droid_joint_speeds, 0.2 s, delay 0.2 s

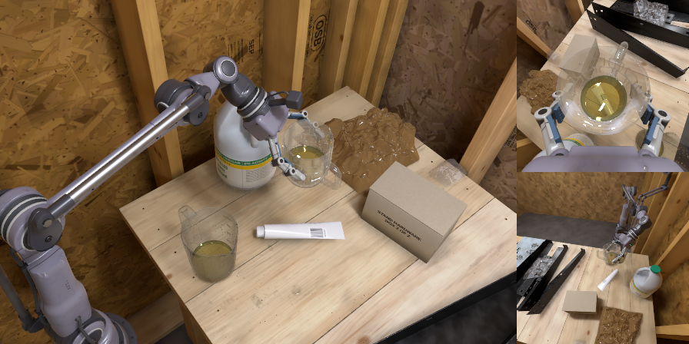R joints 31 6 88 -45 74 -94, 332 -387 297, -12 -72 -68, -95 29 -14, 91. Camera -277 -360 983, 63 7 -77, 13 -99 1

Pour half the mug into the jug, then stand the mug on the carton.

[0.40, 0.25, -0.26, 0.28, -0.55, -1.02, 0.24]
